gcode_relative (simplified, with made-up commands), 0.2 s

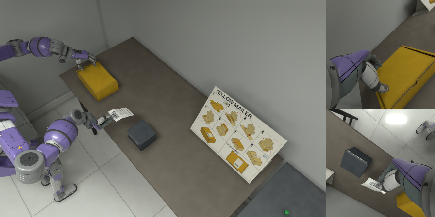R 476 -361 958, 98 0 -20, -20 -1 -98, 0, tips 15 39 124, 21 49 125, 4 51 125, -13 47 122. L 578 70 933, 11 -4 -99, -95 29 -12, 61, tips 15 -9 124, 21 -85 125, 4 -85 125, -13 -86 121. Base. Camera 214 -1078 2026, 38 45 -81, 76 -65 0

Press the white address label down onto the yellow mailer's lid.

T1 G91 G1 X10.6 Y39.7 Z-0.8 A0.3 B1.5 C-0.3 S0.0
T2 G91 G1 X33.8 Y27.5 Z2.8 A0.3 B0.9 C-6.6 S60.8
